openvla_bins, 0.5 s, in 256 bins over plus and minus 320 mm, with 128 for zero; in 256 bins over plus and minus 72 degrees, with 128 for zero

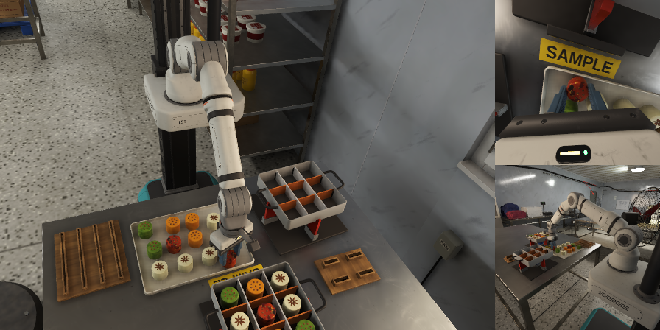R -50 253 1054, -8 74 66, -74 40 -54, 39. Base. Camera 933, 8 -74 -67

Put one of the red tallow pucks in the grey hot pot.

131 112 116 129 124 125 2 128 128 128
